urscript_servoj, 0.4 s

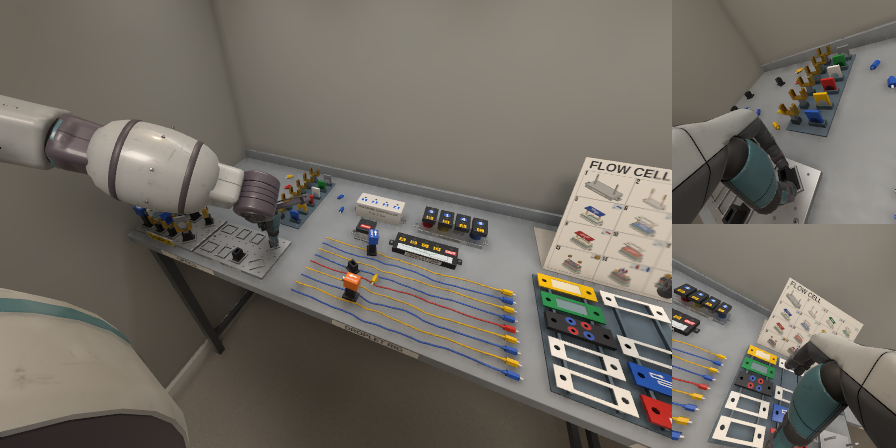R joints 77 54 -36 131 -128 100 -127, 628 -230 222, 0 0 -100, 100 0 0, 119, tips 21 -14 152, 30 130 154, 6 130 155. L joints -6 102 6 127 44 -76 118, 542 529 41, 2 0 -100, -48 -88 -1, 9, tips 22 -38 153, 24 -77 155, 9 -56 79. Torso joints 454. Base. Head 36 40. Camera 197 50 561, 62 45 -64, 59 -81 0
servoj([1.3359, 0.9424, -0.6291, 2.2834, -2.2365, 1.7412, -2.2112]) # right
rq_move(0) # right
set_thumb([0.021, -0.014, 0.152]) # right
set_index([0.030, 0.130, 0.154]) # right
set_middle([0.006, 0.130, 0.155]) # right
servoj([-0.1067, 1.7830, 0.1065, 2.2194, 0.7731, -1.3304, 2.0672]) # left
rq_move(236) # left
set_thumb([0.022, -0.038, 0.153]) # left
set_index([0.024, -0.077, 0.155]) # left
set_middle([0.009, -0.056, 0.079]) # left
set_torso([0.454])
set_base([0.000, 0.000, 0.0000])
set_head([0.6281, 0.6994])

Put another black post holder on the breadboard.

servoj([1.3368, 0.9416, -0.6293, 2.2829, -2.2365, 1.7416, -2.2111]) # right
servoj([-0.1079, 1.7818, 0.1060, 2.2180, 0.7722, -1.3284, 2.0661]) # left
set_thumb([0.022, -0.036, 0.153]) # left
set_index([0.024, -0.078, 0.155]) # left
